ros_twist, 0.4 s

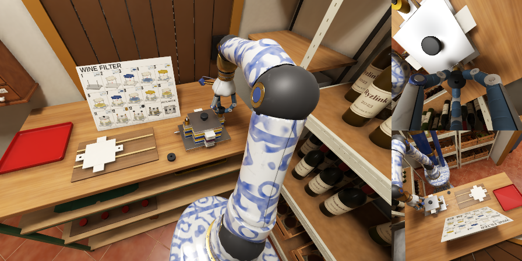R 501 -122 143, -1 0 -100, 44 -90 0, 27, tips 0 -21 145, 18 10 145, -20 11 145. Base. Camera 17 129 593, 65 -18 -74, -27 -96 0

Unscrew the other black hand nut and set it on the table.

twist: {linear: {x: -0.001, y: -0.001, z: 0.001}, angular: {x: 0.01, y: 0.00, z: 2.16}}
gripper: {position: 0.012}
thumb: {thumb_x: 0.000, thumb_y: -0.005, thumb_z: 0.002}
index: {index_x: 0.005, index_y: 0.005, index_z: 0.005}
middle: {middle_x: -0.004, middle_y: 0.004, middle_z: 0.005}
cmd_vel: {linear: {x: 0.000, y: 0.000}, angular: {z: 0.000}}
